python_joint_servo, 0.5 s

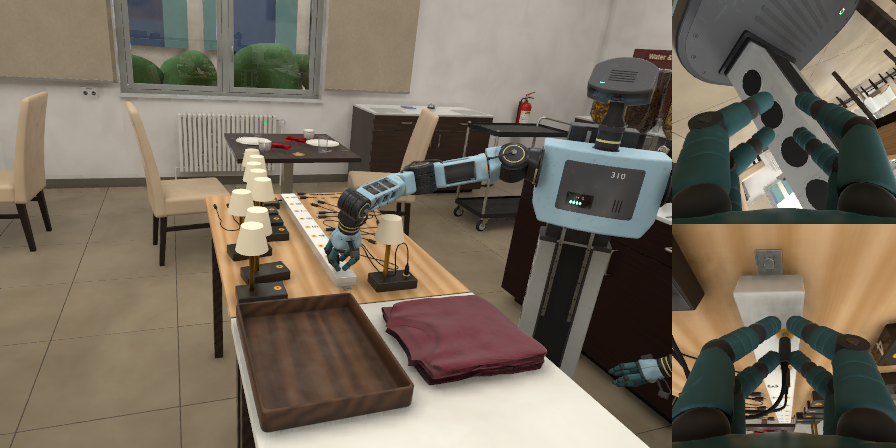R joints 44 69 -40 60 -123 100 -146, 391 -639 863, -28 -22 -93, 64 -77 -1, 4, tips 18 -10 131, 19 10 131, -19 12 132, -19 -11 131. L joints -6 33 -97 33 7 50 -146, -26 223 477, -10 -77 -63, 66 -53 53, 17, tips 19 17 131, 19 -17 131, -19 -16 131, -19 17 131. Torso joints 671. Base. Camera 1579 -200 1465, -87 -34 -36, -38 92 7
right.servo_j([0.767, 1.203, -0.702, 1.056, -2.144, 1.741, -2.545])
right.gripper.move(0.004)
right.move_thumb(0.018, -0.010, 0.131)
right.move_index(0.019, 0.010, 0.131)
right.move_middle(-0.019, 0.012, 0.132)
right.move_ring(-0.019, -0.011, 0.131)
left.servo_j([-0.097, 0.580, -1.701, 0.577, 0.119, 0.881, -2.548])
left.gripper.move(0.017)
left.move_thumb(0.019, 0.017, 0.131)
left.move_index(0.019, -0.017, 0.131)
left.move_middle(-0.019, -0.016, 0.131)
left.move_ring(-0.019, 0.017, 0.131)
torso.move(0.671)
base.move(0.000, 0.000, 0.000)

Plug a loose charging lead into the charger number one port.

right.servo_j([0.756, 1.184, -0.711, 1.024, -2.148, 1.707, -2.550])
right.move_thumb(0.019, -0.009, 0.131)
right.move_middle(-0.019, -0.014, 0.118)
right.move_ring(-0.019, 0.014, 0.117)
left.servo_j([-0.095, 0.587, -1.702, 0.593, 0.119, 0.871, -2.547])
left.gripper.move(0.018)
left.move_thumb(0.019, 0.016, 0.131)
left.move_middle(-0.019, -0.017, 0.131)
